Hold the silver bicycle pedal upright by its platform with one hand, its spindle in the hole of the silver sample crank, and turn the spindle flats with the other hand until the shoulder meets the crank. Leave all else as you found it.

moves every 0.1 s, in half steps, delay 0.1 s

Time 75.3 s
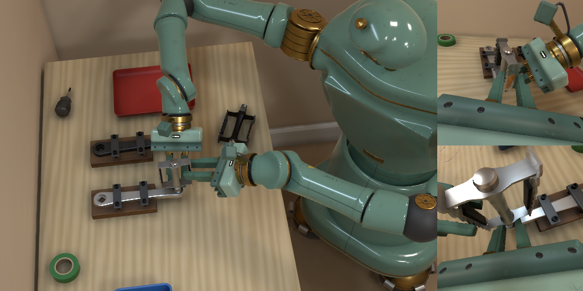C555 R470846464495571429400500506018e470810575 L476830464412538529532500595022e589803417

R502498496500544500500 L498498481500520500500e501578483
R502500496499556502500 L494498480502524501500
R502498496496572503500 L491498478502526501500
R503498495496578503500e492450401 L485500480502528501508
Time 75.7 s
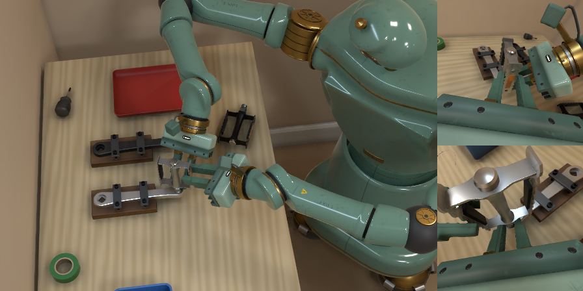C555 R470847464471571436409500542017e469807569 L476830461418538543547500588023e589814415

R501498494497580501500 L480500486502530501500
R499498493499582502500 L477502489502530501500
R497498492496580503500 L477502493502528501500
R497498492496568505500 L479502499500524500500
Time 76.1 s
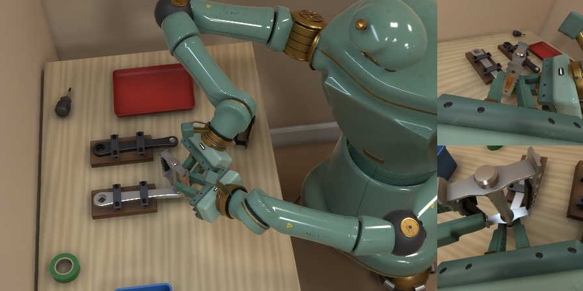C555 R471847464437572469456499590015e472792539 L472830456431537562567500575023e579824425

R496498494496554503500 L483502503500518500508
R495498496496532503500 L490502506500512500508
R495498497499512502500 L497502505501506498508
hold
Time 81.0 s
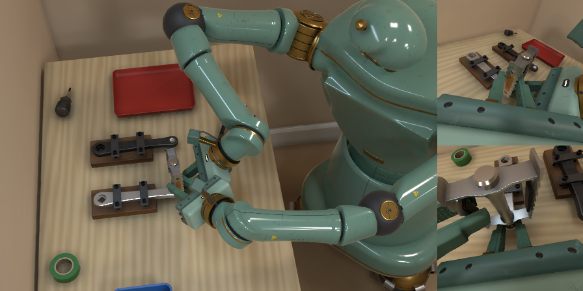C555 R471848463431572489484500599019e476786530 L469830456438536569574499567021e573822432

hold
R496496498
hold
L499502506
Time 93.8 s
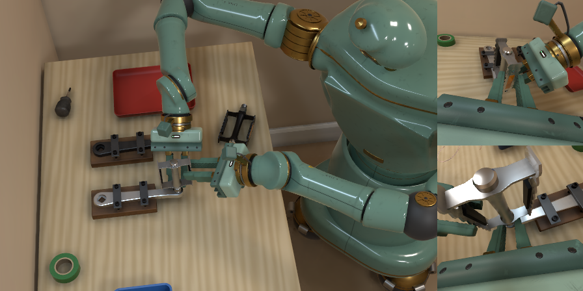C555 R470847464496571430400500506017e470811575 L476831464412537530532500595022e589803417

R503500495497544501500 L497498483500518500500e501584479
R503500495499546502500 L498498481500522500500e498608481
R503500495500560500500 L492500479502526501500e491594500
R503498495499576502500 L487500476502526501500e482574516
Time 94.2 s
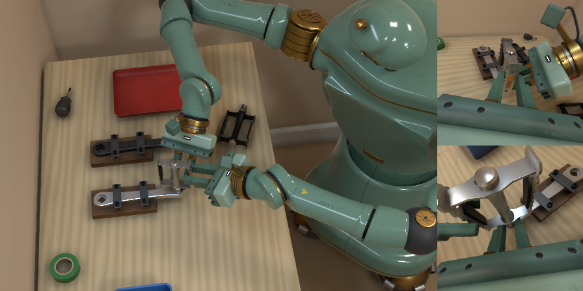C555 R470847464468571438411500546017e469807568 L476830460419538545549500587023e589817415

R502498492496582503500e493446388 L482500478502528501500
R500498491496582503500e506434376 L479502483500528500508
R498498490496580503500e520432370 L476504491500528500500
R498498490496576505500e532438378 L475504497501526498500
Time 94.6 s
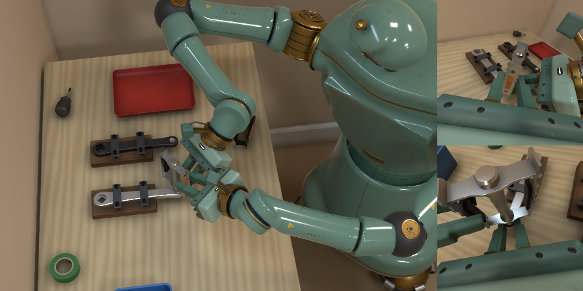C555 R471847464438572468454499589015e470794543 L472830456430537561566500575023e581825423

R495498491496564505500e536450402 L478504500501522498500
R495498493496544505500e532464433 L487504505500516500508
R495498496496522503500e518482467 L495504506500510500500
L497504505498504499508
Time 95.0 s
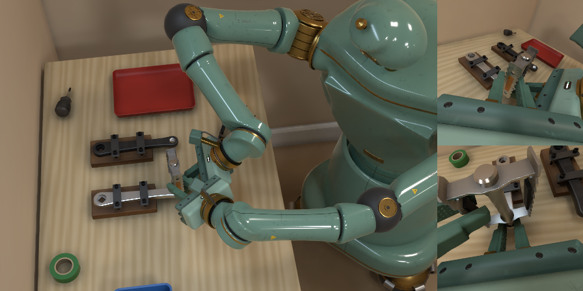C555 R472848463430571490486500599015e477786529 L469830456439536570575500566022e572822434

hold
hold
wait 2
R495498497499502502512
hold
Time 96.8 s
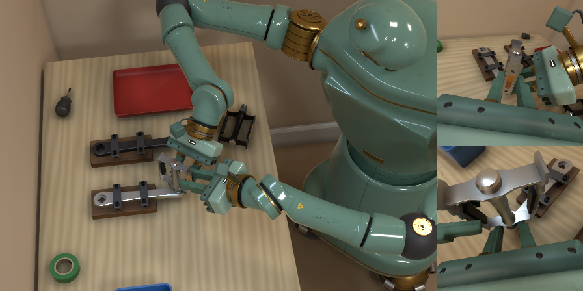C555 R470847463468571438411500546027e468806565 L475831459418537544547500588023e588818415

R499496502498446499500 L506500516500478500500
R498498499499452497500 L504500515500478500500
R498498499501452498500 L501500516501476498500
R498498499500452500500 L499498515500474500500
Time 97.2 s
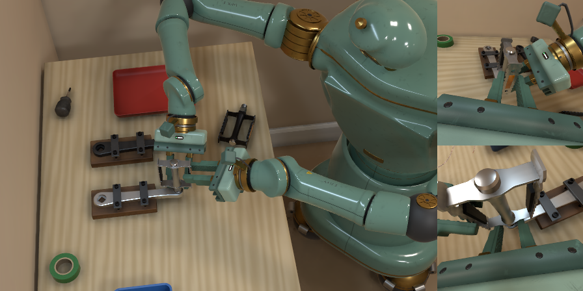C555 R470847464498571430400500503027e470811574 L476831463411538527529500596022e589805416

R499496497498468499500 L498496510502480501508
R500498496498486499500
L498496499502498501508
hold
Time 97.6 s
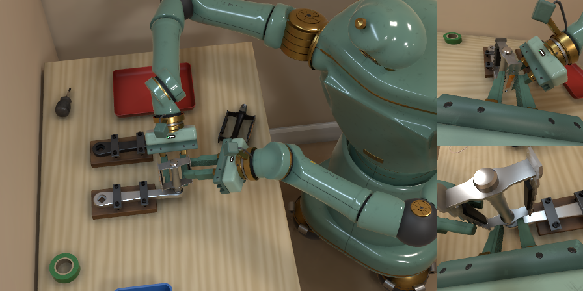C555 R469846464509571430401500487027e470812574 L476831465409538519521500598021e587809417

hold
hold
R501498494498500499484
R502498492498504499500 L501498498500502500500
R502500492499520502500 L501500494500510500500
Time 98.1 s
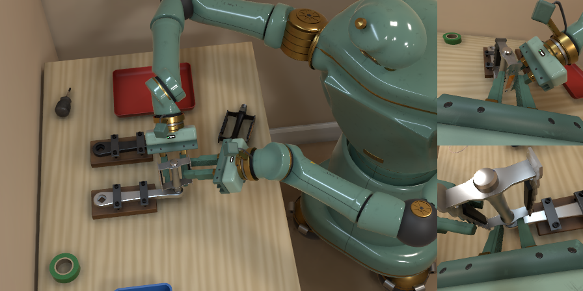C555 R469846464509571430401500488021e470812574 L476831465409538520521499598022e587809417

R502500492499538502500 L502502490500522500500
R502500492499546502500e498488495 L503502488500524500500
R500500491498548499500e497484483 L498500486500520500500e504500495
R500500491498546499500e494484475 L499500484499520497500e502566486
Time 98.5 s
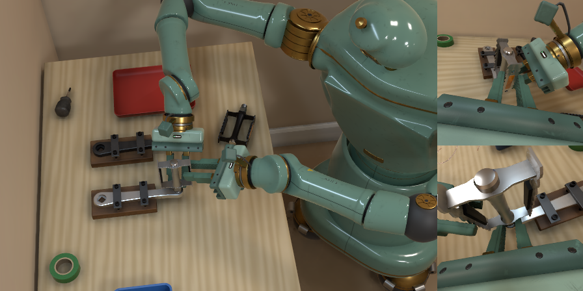C555 R470847464493571430400499510019e470811574 L476830463413537531534500594022e589803417

R500502491497552501500e492480461 L498500481501522498500e496590489
R500500491499568502500 L492500479502526501500e490582502
R498500490497578501500 L486500478501528503508
R498500490496582503500 L481500480500528500500
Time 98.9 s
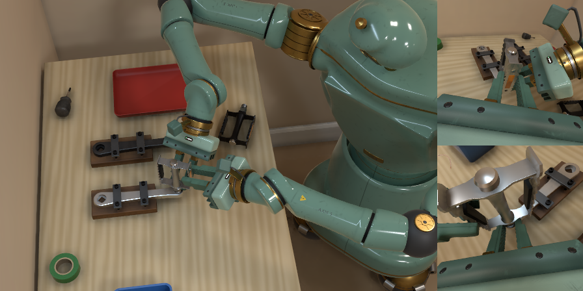C555 R470847464461572442417500555019e468804561 L475830459421538548552500585023e587821416

R498498490496582503500 L476502486500528500500
R497498492496580503500e524434372 L473504492500528500500
R495498491496574503500 L475504497500526500500
R495498493496560505500 L480502499500522500500
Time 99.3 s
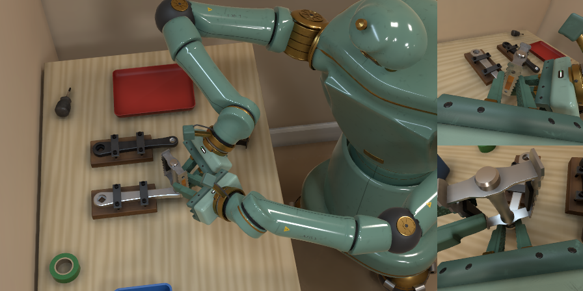C555 R471848464437572470457499590019e471794542 L472830456431537562567500574023e580825424

R494498495496542505500 L487502505500514500508
L495502506500506500508
R495498497499506502500
hold
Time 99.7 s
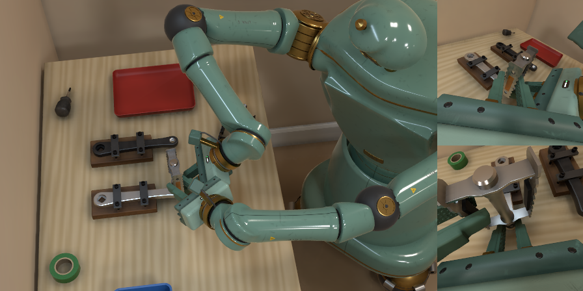C555 R471848463430571490487500599018e476787529 L469831456439536570575500566021e572822433

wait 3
R497498496499502502510
R499498497499500502509 L497502505
R501496498502482501500 L500502504499492497500
R502496501502462501500 L509500504497484496500
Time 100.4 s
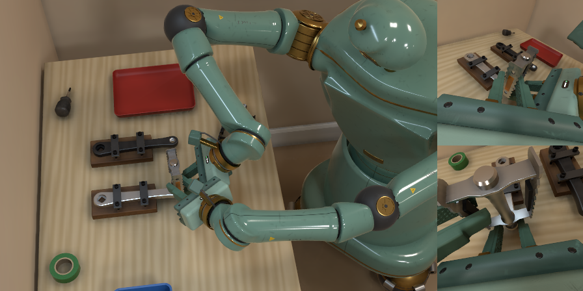C555 R471848463430571489485501599027e476787529 L469831456438536570575500566021e572822433

R503496504502440501500 L519498507498478499508
R500500504503426499500 L524498509500474500500
R498498504500418500500 L525496512500472500500e552486443
R498498504500416500500 L525496517501472498508e544462454
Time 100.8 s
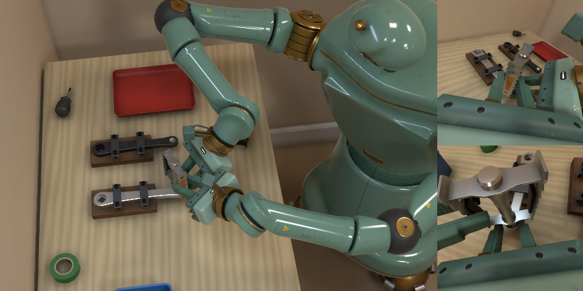C555 R471848463446571456437500578027e468800551 L472831457425538555559501580023e584824419

R497500505501416498500 L521496521501472498500
R498500504501418498500 L516496523500474500500
R496498503500430500500 L508498520500474500500
R499496502498444499500 L506498516501476498500
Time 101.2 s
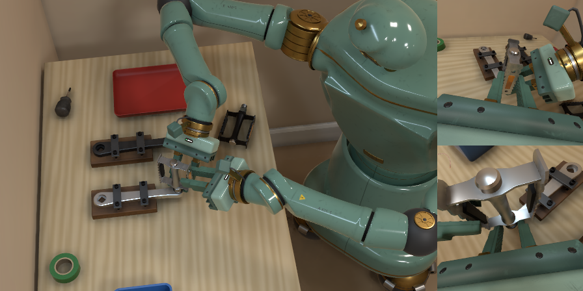C555 R470847464478571433405499531027e469809571 L475831461416537538542500591023e589809415

R499498502499448497500 L506500516501478498500e497456512
R499498502501450498500 L503500517500476500500e492516503
R498498499500452500500 L500498513502474501500
R499498497498464499500 L498496508502478501500
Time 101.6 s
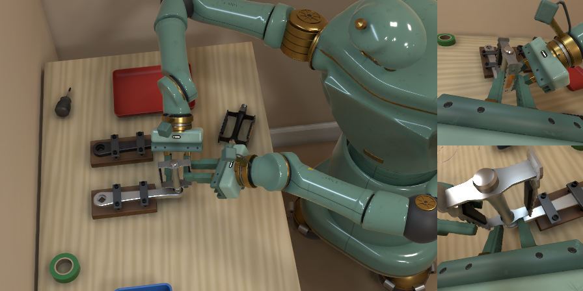C555 R470847464500571430400500499027e470811575 L476831464411538525528500596022e589804416

R499498497498484499500
L500498500502496501508
R502498496499500502500
hold
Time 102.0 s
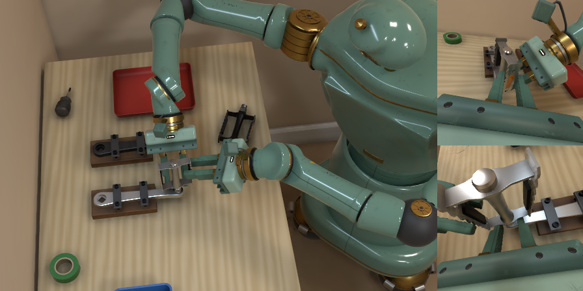C555 R469846464509571430401500488027e470812574 L476831465409538519521500598022e587809417

L501498498500500500500
hold
hold
R502498496500500500481
hold
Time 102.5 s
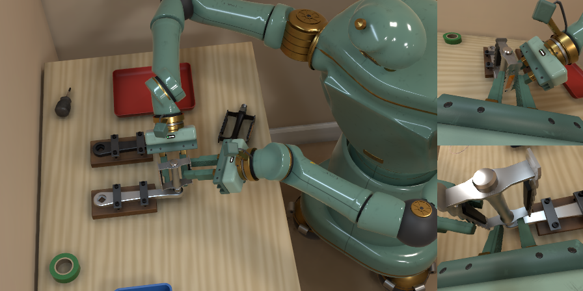C555 R469846464509571430401500488027e470812575 L476831465409538520521500598022e587809417

hold
hold
R501498494500504500500 L499498497500502500500
R503498495499522502500 L501500494500512500500
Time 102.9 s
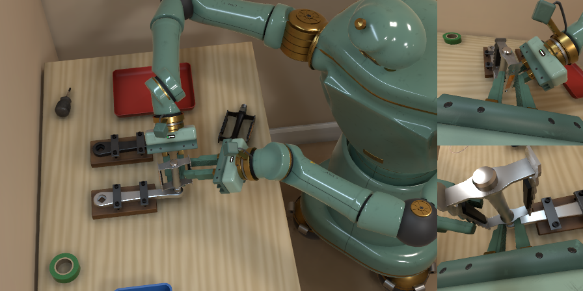C555 R469847464509571430401500488016e470812575 L476831465410538520521500598021e587809417

R503500493499540502500e501484498 L502502490500522500500
R503500493499546502500e499484493 L502502486500524500500
R502500492499542502500 L500500482500520500500e507478499
R502500492497542501500 L497500483501518498500e503536488
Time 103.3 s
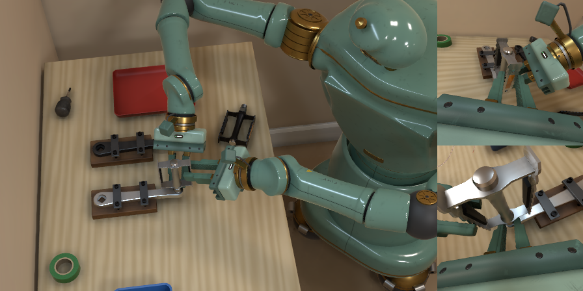C555 R470847465489571430401500515016e470810575 L476831463413537533536500593022e589802417

R502500492499548502500 L495498482501520498500
R502500492499564502500 L490498480502524501500
R501498489496576503500 L486500478501528503500
R501498489496582503500 L483500481502530501508
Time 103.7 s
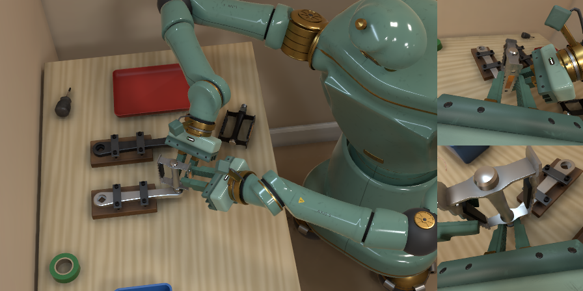C555 R471847464463572441416500554015e469807568 L475830459420538547551500586023e589814415

R499498488496582503500e505440374 L480502486502530501500
R498498490496580505500e523430369 L475502492502528501500
R496498489496574505500 L478504496500526500500
R495498491496562505500 L480504499501522498500
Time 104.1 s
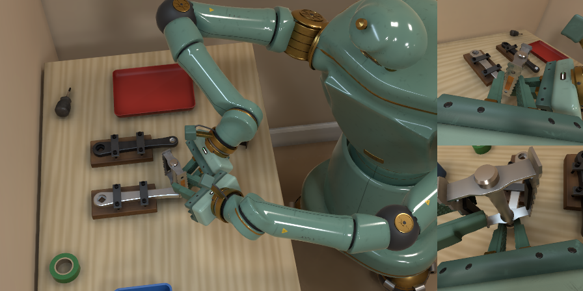C555 R471848464435572474462500592015e470794542 L471830456432537563568500573023e581824423

R495498493496542505500 L487504505501516498508
R495498496498520504500
R495498497498506504500 L497502505498502499508
hold
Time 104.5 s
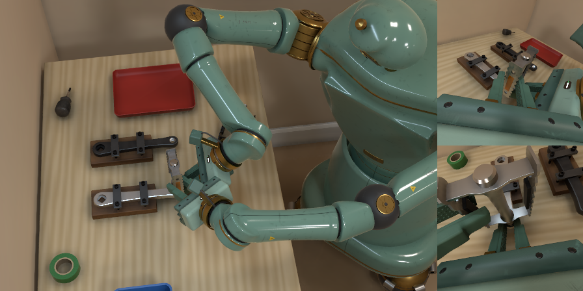C555 R472848463431571490487500599015e477786528 L469831456439536570575499566022e572821434

hold
L497502505
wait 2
R495498497501502503512
hold
R495498497
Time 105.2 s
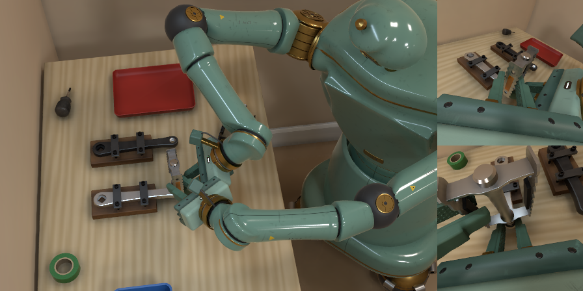C555 R471848463430571490487501599027e477786528 L469831456439537570576500566022e572821434

hold
R498498499502494501500 L500500504498496499500
R497498501502478501500 L505498504498488499500
R499498502503456499500 L513498506498482499500
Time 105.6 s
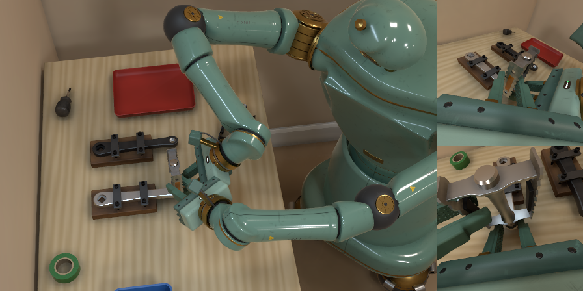C555 R471848463430570487482501598027e476787529 L469831456438537569574500567021e572821434

R501498503503436499500 L523496509500478500508
R500498504501422498500 L526496510500474500500
R498498504500418500500 L526496515500472500500e550476446
R498498504500418500500 L524494518503472499508e542452458
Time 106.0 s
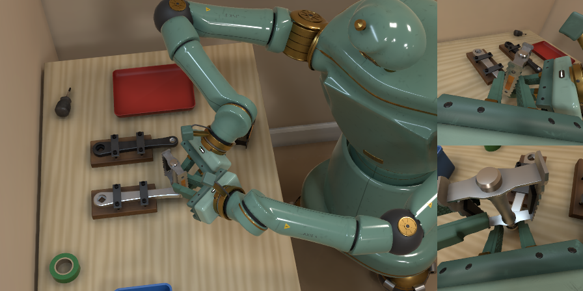C555 R470848463445571457439500579027e469798547 L472831457426538555560501580023e582824421

R501498503501416498500 L521494521501472498500
R499496502500422500500 L514496522500476500500
R499496502498440499500 L509498518500478500500
R499496502498456499500 L505500513500480500500e501412521
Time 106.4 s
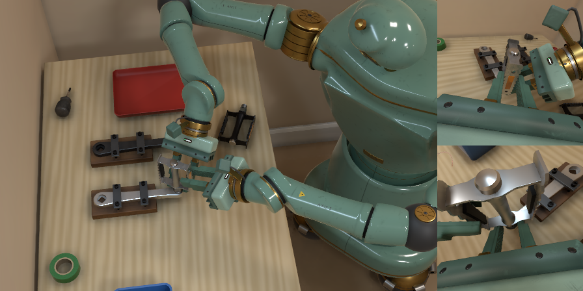C555 R470847463479571433405500530027e469810571 L475831461415537538541500591023e589805416

R500498500500462500500 L507502514501484498500e498444519
R498498499500464500500 L506502516501486498500e497504501
R498498499500462500500 L502500514500480500500e493546492
R499498497498458499500 L499498511502476501500
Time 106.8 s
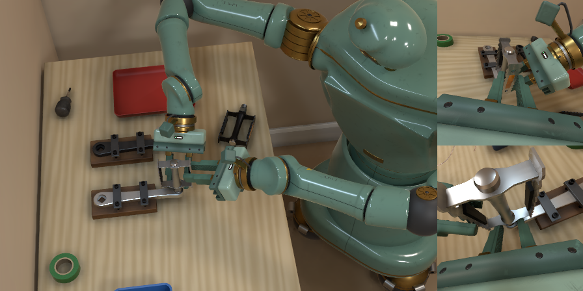C555 R470847464498571430400499502027e470811575 L476831464412538527529500596022e589802417

R499496497498468499500 L497496507502480501500
R500498496498486499500 L496496503502490501508
hold
L501498498
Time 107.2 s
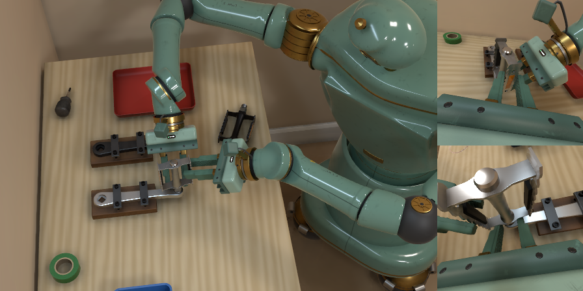C555 R469847464508571430401500488027e470812575 L476831465409538519521500598022e587807417

hold
hold
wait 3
R501498494500500500485
R502500492500502500500 L501500498500502500500
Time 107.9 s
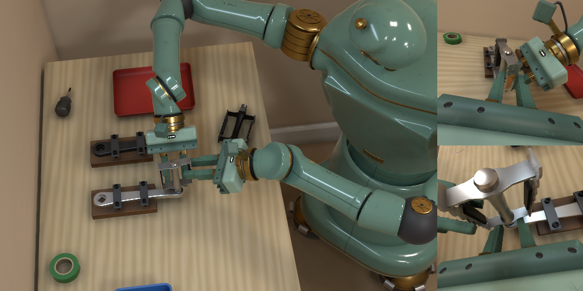C555 R469846464508571430401499488025e470812574 L476831465409537520521499598022e587807417

R502500492500520500500 L503500495500512500500
R502502492500538500500 L504502491499522497500
R502502492497546501500 L502504490501524498500
R502502492497544501490 L496498489500518500500e503512495
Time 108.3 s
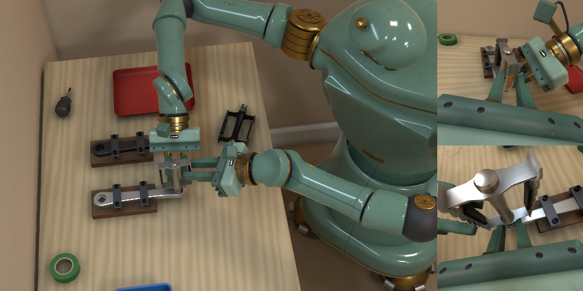C555 R470847464496571430400500506019e470811575 L476831464412538529532500595022e589799418

R500502491498542499500e495482478 L498498486500518500500e502594477
R500502491500546500500 L500498482500522500500e501610480
R500502491500562500500 L494498480502526501500e491594500
R500500491499576502500 L489498477502526501500
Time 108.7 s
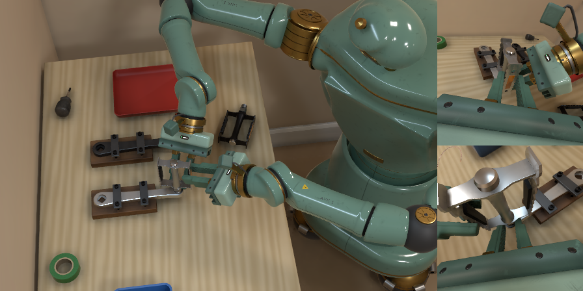C555 R470847464473571435408500538019e469807568 L476831461418538542546500589023e589818415

R498500490496582503500 L484500479502528501508
R498500490496580503500 L478502485500528500500
R498500490496580503500e516438373 L476504491500528500500
R495498491496578503500e532432378 L476504495500526500500
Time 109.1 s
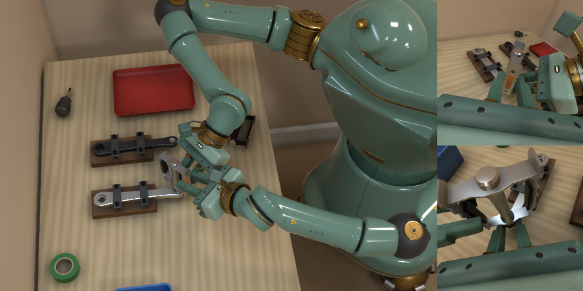C555 R471848464444571458440499580019e469799550 L473830457427538557562500579023e584825420

R495498493496564503500 L479504499500522500500
R495498493496548503500 L483504503501518498508
R495498496496524503500 L491504505501510498508
R495498497
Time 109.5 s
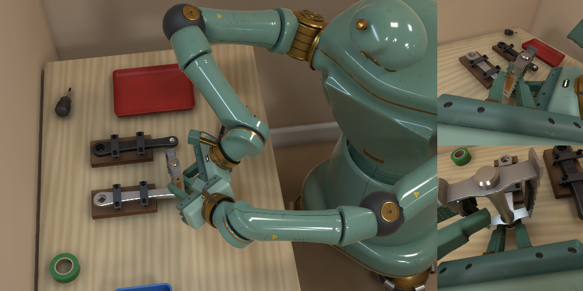C555 R471848463431572489484500599019e476787530 L469831456438537570575500567022e573823433

L497504505
hold
hold
hold
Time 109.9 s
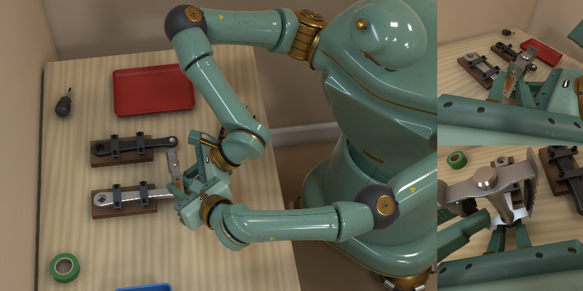C555 R471848463431572490487500599018e476787529 L469831456439536570575500566021e572822434

R496498498500502504510
R499498497501498503509
R503498499501482503500 L503500504496492498500
R504496502502462501500 L509500504496484498500
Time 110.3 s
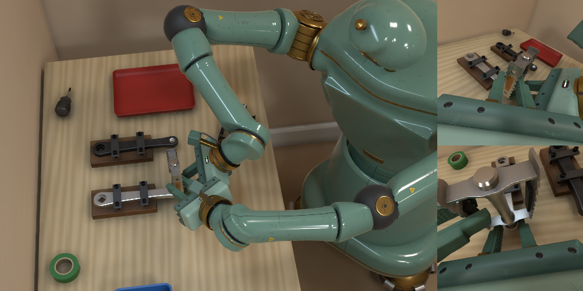C555 R471848463431571489485501599027e476787529 L469831456439536570575500566021e572822434

R503496504502440501500 L517498506498476499508
R498498504500426500500 L524498509501474498500
R497498505500418500500 L527496513501472498500
R498498504502416501500 L525496517500472500500e545470453
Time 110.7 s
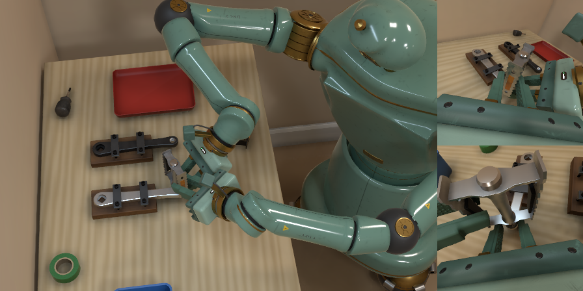C555 R471848463446571455437500578027e468800552 L473831457425538555559500581023e584825419

R498500504503416499500 L521496521502472501508e534448465
R498500504501418498500 L516496523502474501500e522426482
R498498504498428499500 L508498520500474500500e512402499
R497498501498438499500 L506500516501476498500e502410510
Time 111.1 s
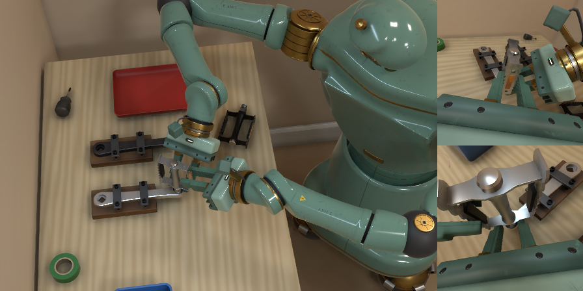C555 R470847464474571435407499536028e469808568 L475831461416537540543500590023e589815415

R497498501501446498500 L506500516501476498500e496466509
R497498501501450498500 L501500516501474498500e489522504
R498498499498452499500 L498496513502472501500e485546504
R499498497498466499500 L498496508502480501508
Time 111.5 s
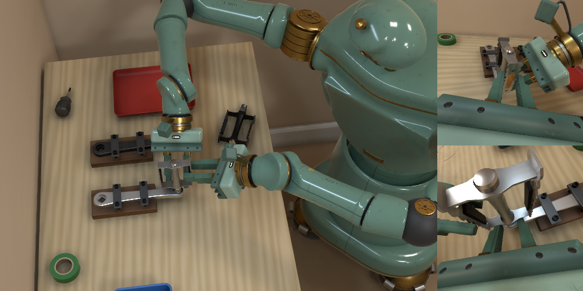C555 R470847464501571430400500498027e470811575 L476831464411538525527500596022e589807416

R501498498
R502498496 L499496497500498500508
hold
hold
